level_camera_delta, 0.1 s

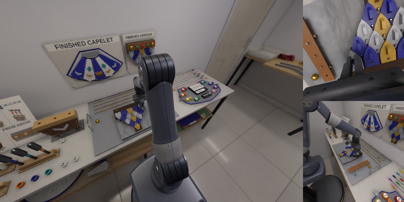R -75 595 520, -1 100 -2, -88 -1 -47, 8. Base. Camera 675, 0 72 70, 100 0 0

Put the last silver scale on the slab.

R499503499500500500513 B500500500
